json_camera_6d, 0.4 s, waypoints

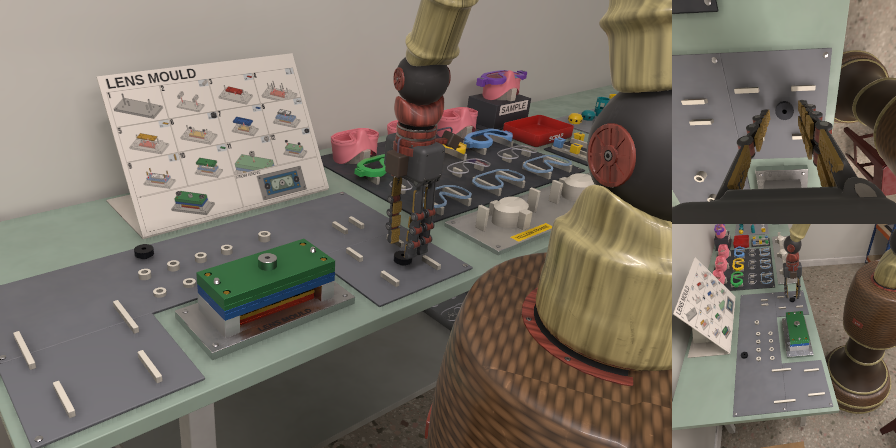R 119 24 1110, -4 89 46, 60 39 -70, 45. Base. Camera 573, 4 -89 -46
{"arm": {"position": [0.119, 0.024, 1.110], "rotation": [0.798, -0.244, 0.551, 0.601, 0.387, -0.699], "gripper": 0.045}, "base": [0.000, 0.000, 0.000]}

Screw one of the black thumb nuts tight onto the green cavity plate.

{"arm": {"position": [0.118, 0.044, 1.119], "rotation": [0.798, -0.244, 0.551, 0.601, 0.387, -0.700], "gripper": 0.045}, "base": [0.000, 0.000, 0.000]}
